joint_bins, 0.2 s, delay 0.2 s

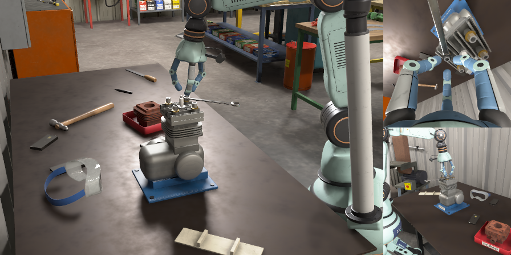R joints -15 -3 95 -4 70 -42, 416 96 286, 14 2 -99, 53 84 9, 28, tips 0 -22 147, 19 11 147, -19 11 147. Torso joints 207. Base. Camera -22 1242 711, 32 -86 -41, -94 -34 0

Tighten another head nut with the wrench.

128 129 133 128 122 128 50 128 128 128 128 128 128 128 128 128 128 128 128 128
